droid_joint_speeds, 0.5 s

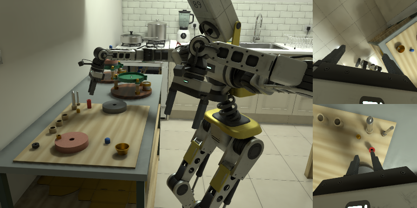R joints 61 72 -54 86 -104 80 15, 499 -466 112, 31 -1 -95, -7 -100 -1, 34. L joints 129 67 -107 123 97 -92 -114, 395 280 254, 30 6 -95, 21 -98 0, 110. Torso joints 387. Base. Camera 776 881 575, -41 -83 -37, -90 44 2

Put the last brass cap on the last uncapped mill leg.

[0.12, -0.54, -0.11, -0.56, -0.35, 0.09, 0.54, 0.69, 0.00, 0.00, 0.00, 0.00, 0.00, 0.00, 0.00, 0.00, 0.000, 0.000, 0.000, 0.000]
